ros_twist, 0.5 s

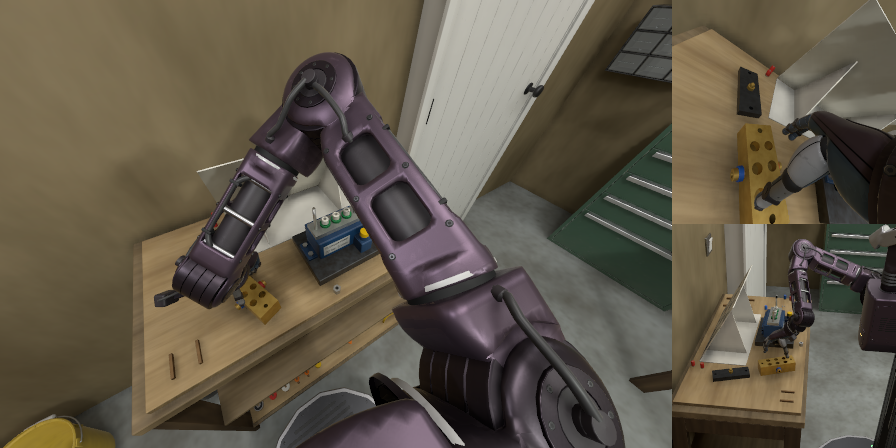R 431 1 98, 0 2 -100, 94 -35 0, 81, tips 12 -7 104, 20 86 105, 6 86 105, -9 34 56, -18 33 50. Base. Head -32 47. Camera 119 -44 540, 58 -36 -73, -53 -85 0

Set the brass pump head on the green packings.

twist: {linear: {x: 0.001, y: 0.002, z: -0.015}, angular: {x: -0.03, y: 0.00, z: -0.58}}
gripper: {position: 0.081}
thumb: {thumb_x: 0.000, thumb_y: 0.000, thumb_z: 0.000}
index: {index_x: 0.000, index_y: 0.000, index_z: 0.000}
middle: {middle_x: 0.000, middle_y: 0.000, middle_z: 0.000}
ring: {ring_x: 0.000, ring_y: 0.000, ring_z: 0.000}
little: {little_x: 0.000, little_y: 0.000, little_z: 0.000}
cmd_vel: {linear: {x: 0.000, y: 0.000}, angular: {z: 0.000}}
head: {pan: 0.00, tilt: 0.00}
